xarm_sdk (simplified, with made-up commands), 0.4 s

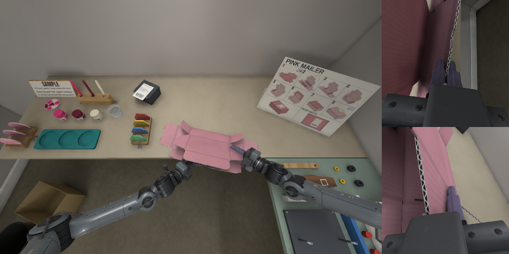R 471 -212 56, 64 69 -34, 63 -21 75, 11. L 427 -25 20, 65 -65 -39, -43 11 -90, 7. Base. Head 0 62. Camera 225 -1 753, 47 0 -88, 0 -100 0
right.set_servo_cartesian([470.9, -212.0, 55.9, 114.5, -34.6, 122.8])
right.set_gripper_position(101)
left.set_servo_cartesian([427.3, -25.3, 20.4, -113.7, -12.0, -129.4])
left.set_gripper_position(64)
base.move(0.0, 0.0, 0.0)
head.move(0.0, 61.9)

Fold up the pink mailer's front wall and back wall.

right.set_servo_cartesian([469.0, -209.1, 36.4, 119.9, -35.5, 120.4])
right.set_gripper_position(0)
left.set_servo_cartesian([426.0, -26.0, 22.3, -113.6, -12.4, -130.0])
left.set_gripper_position(0)
